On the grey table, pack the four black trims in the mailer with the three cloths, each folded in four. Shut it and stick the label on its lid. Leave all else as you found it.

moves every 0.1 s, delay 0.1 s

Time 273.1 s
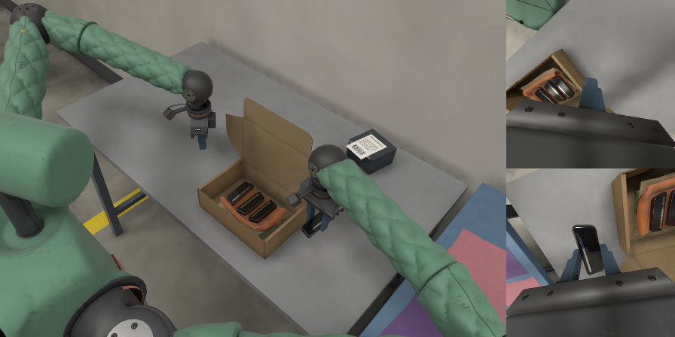C546 R541725419500600500432500573035e588662300 L464722488500600500501500600000e347644529

R467502529501497500500
R469502528500498500500
R469503529500498500500
R470503529e496502547
R470505528e494503547
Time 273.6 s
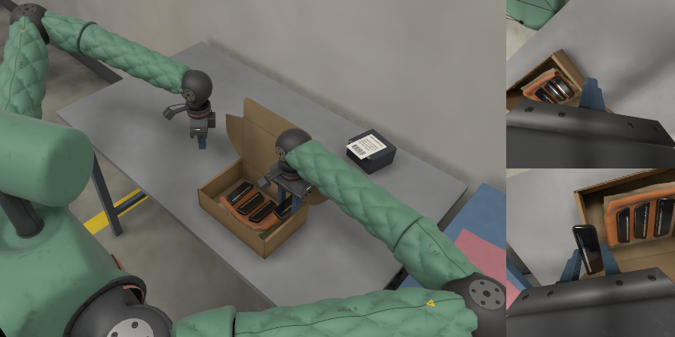C546 R522727437500600500429500570035e588661330 L464722488500600500501500600000e347644529

R470506528e492504547
R471509528e492507544
R473512527e491510542
R480522522e491515536
R486530515e493521527
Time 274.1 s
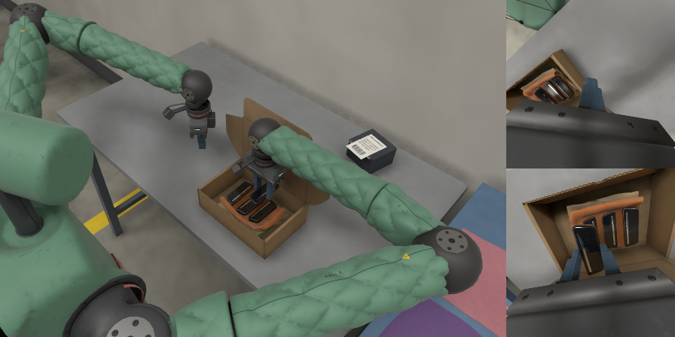C546 R507734453500600500429500570035e583664353 L464722488500600500501500600000e347644529

R493528508e496519516
R498520502
R499511499
hold
hold
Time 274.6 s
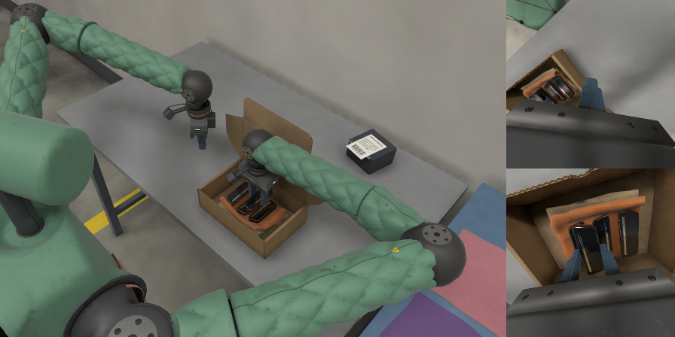C546 R505745455500600500429500570035e582669357 L464721488500600500501500600000e347644529

hold
R500502499
R501505499
R501508500
R500510500
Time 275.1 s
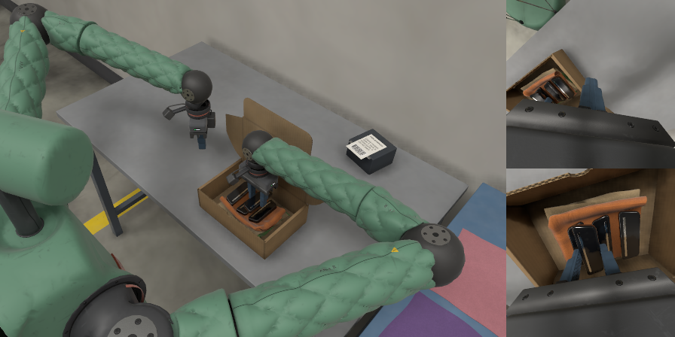C546 R506747455500600500429500570035e582671357 L464722488500600500501500600000e347644529

R499509499
R500506499
R500503499
hold
hold
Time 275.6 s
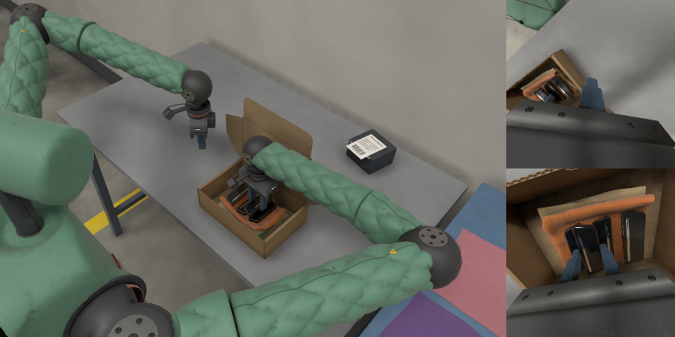C546 R505751456500600500429500570035e582673358 L464721488500600500501500600000e347644529

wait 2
R500499499
R500500499
R500501499
R500501499
R500501498
R500502498
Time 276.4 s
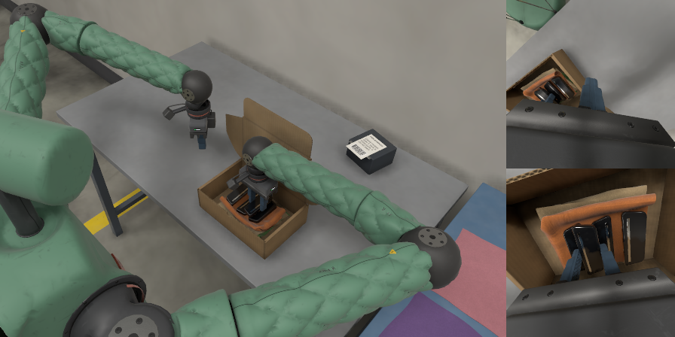C546 R505752456500600500429500570035e582674358 L464722488500600500501500600000e347644529

R500502499
R500501499
R500501498
R500501498500500501500
R499501499
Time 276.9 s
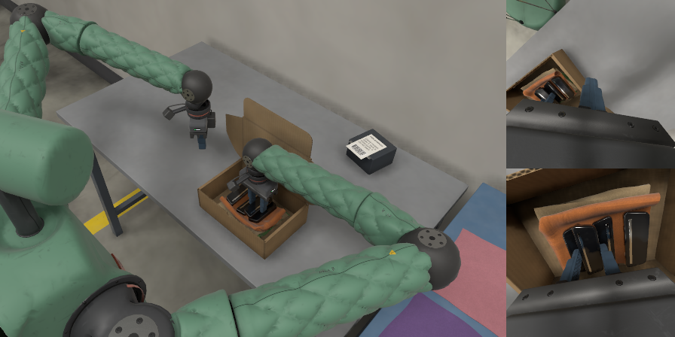C546 R506753456500600500429500570035e582675358 L464722488500600500501500600000e347644529

hold
hold
R500499498
hold
hold
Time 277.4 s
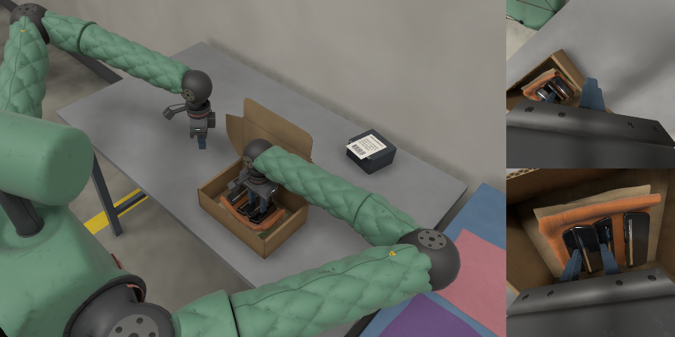C546 R505754456499600500429499570035e582675358 L464722488500600500501500600000e347644529

R500499499500500500510
R500499499500500500508
hold
hold
hold
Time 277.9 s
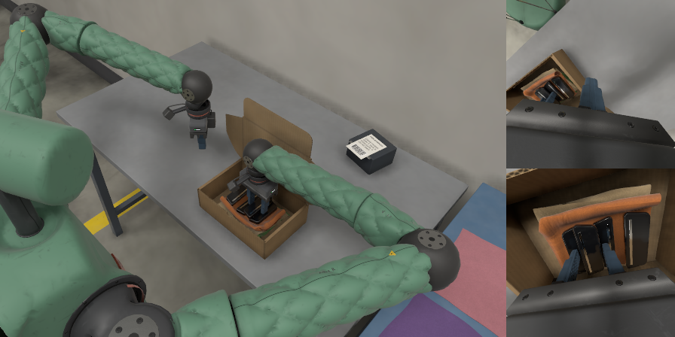C546 R505754456499600500429500570043e582675358 L464722488500600500501500600000e347644529

hold
hold
R500497499e499498503
R500495499e499496503
R500493499e499496503 L500499498e506499502
R499491498e499495502 Le506498502
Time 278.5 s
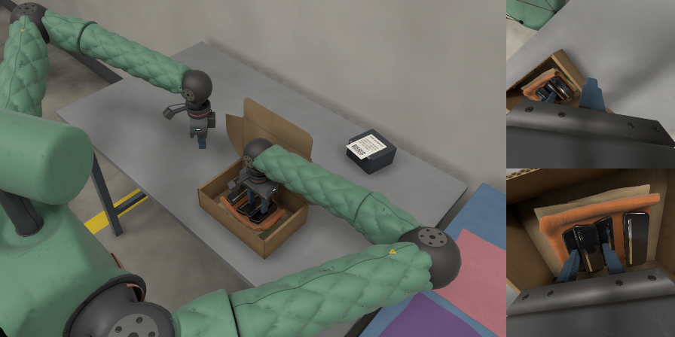C546 R505753456499600500429500570043e582674358 L464721488500600500501500600000e347644529

R500488499e499493502 Le506496502
R500487499e499492502 Le506495503
R500485499e499489503 L500499499e507493503
R500483499e499487503 Le507492503
R500482498e499487502 Le508492503
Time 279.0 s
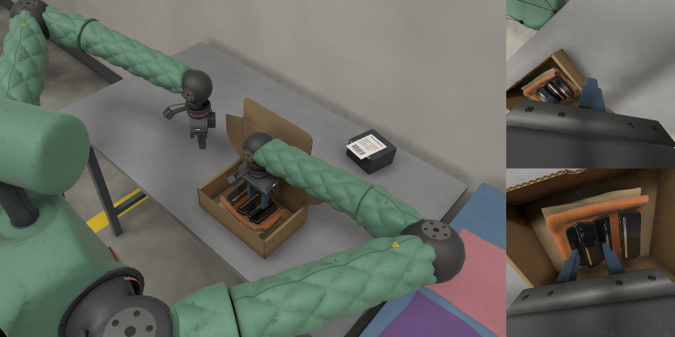C546 R505747456499600500429500570043e582668358 L464721488500600500501500600000e348640530

R500480498e499485502 Le508491503
R500479499e499483503 Le508490503
R500478499e499483503 Le508490503
R500478499e499483503 Le508490503
R500478498e499483502 Le508491503
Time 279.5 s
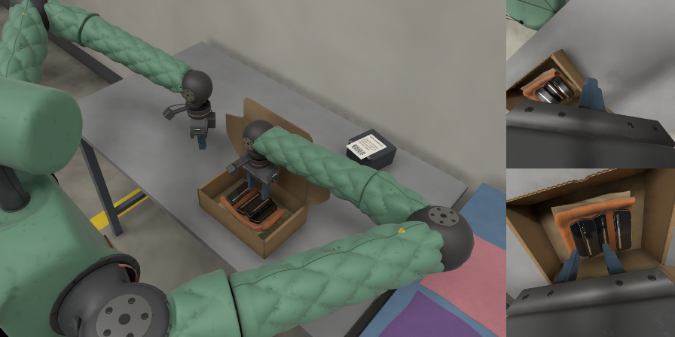C546 R505736456499600500429500570043e582657358 L464722488500600500501500600000e350634531

R500476498e499482502 Le509491503
R499477498e499482503 Le509490503
R500477499e499481503 Le509489503
R500478499e499481503 Le510489503
R500479499e499482503 Le510489502
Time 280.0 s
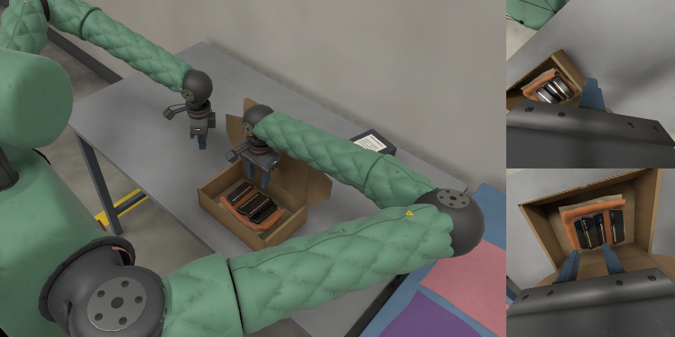C546 R505723456499600500429500570043e582643358 L464722488500600500501500600000e353626532

R500479498e499484503 Le509492502
R500480498e499486502 Le508493502
R500481499e499486503 Le508492502
R500483499e499487503 Le509493502
R500484498e499487503 Le509492502
